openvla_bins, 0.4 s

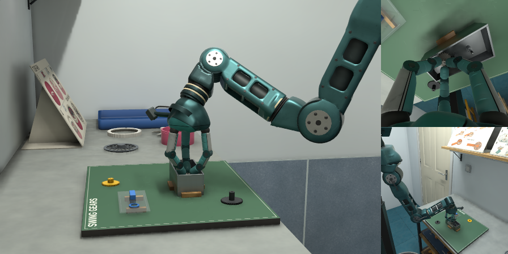R -6 95 1119, -2 98 19, 78 -10 61, 10, tips 0 -15 152, 10 6 151, -11 6 152. Base. Camera 373, 0 -98 -19

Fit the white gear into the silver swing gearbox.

126 119 127 128 128 128 37 128 128 128 130 129 128 127 128 128 128 128 128
